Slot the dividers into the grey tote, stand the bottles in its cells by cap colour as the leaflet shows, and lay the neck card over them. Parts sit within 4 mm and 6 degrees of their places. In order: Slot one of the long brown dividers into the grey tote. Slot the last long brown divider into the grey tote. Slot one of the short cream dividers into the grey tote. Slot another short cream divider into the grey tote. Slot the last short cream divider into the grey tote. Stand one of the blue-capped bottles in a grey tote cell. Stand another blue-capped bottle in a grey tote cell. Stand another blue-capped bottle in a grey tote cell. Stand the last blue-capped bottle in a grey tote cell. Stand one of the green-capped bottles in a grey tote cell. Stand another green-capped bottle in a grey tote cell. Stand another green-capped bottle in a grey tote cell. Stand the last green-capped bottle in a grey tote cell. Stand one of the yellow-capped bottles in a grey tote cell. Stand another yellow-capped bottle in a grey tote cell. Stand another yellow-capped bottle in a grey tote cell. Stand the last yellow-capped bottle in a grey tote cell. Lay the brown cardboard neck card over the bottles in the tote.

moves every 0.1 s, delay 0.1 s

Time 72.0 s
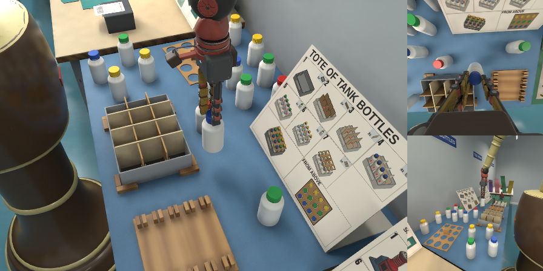C549 R500633391501600500531500405032e434480407

R443488493
R444489493
R444490493
R443492493
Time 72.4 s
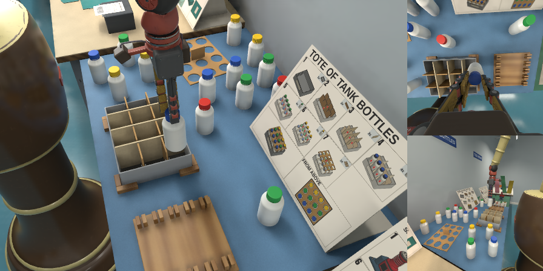C549 R477629388501600500531500405032e420471406

R445496493
R450501493
R463506495
R478510497
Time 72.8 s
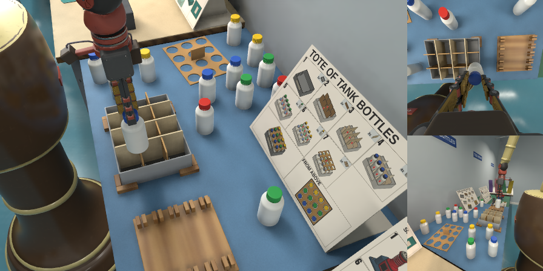C549 R457628386501600500531500405032e412467405

R491507499
R497502500
R498499501
hold
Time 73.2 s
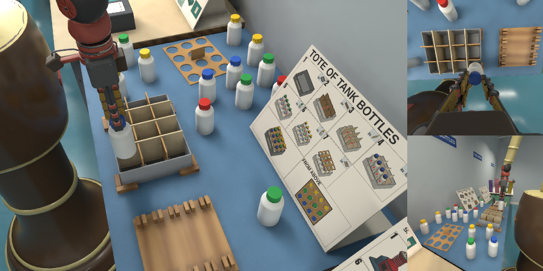C549 R451632385500600500531500405032e412468403

hold
hold
hold
R500503501
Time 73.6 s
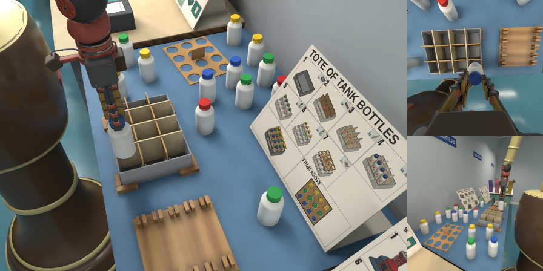C549 R451632385500600500531500405032e412468403

R500508502501500499500
R499510502
R499509501
R499508501
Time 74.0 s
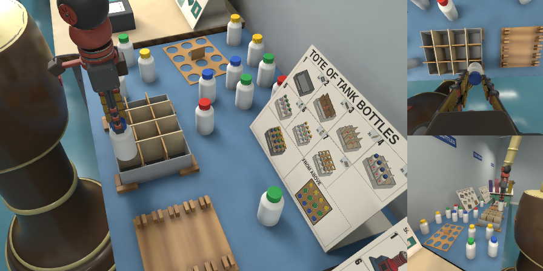C549 R451635386500600501531501405032e414470402

R499509501
R498510501
R498510501
R499509500
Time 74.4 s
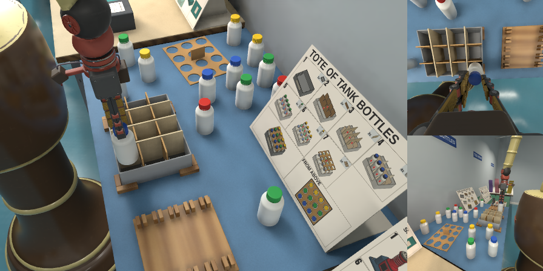C549 R451640386501600501531501405032e418474400

R499510500
R499514500
R499520501
R498524501
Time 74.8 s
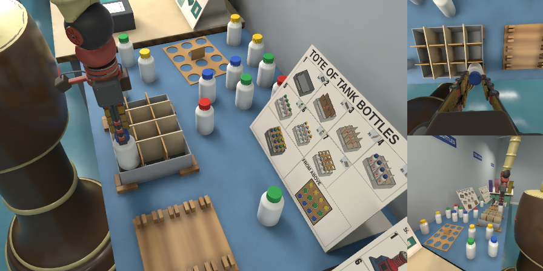C549 R452646385501600501531501405032e422479398

R499523501500500499500
R498518501
R498512500500500499514
R498506500
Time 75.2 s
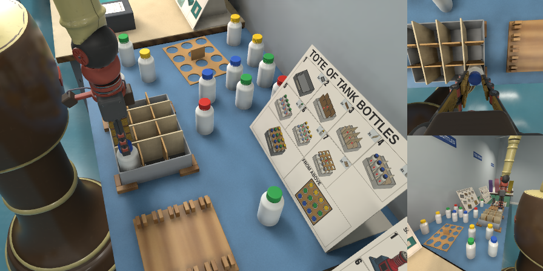C549 R451656386501600501531501405032e427486396

R499503501
hold
hold
hold
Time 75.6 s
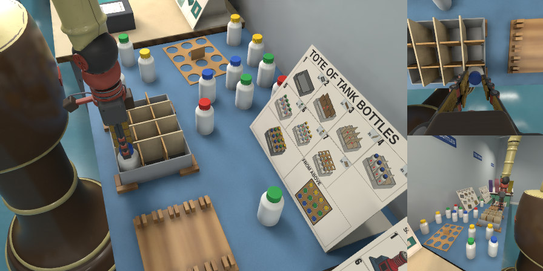C549 R452658386501600501531501405039e428487395

hold
hold
hold
R499488500
R500477503
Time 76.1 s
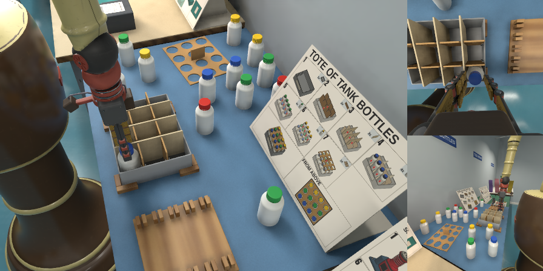C549 R451657386501600501531501405046e427486396

R509473516
R518477531500500500505
R525485540
R528492544500500501504
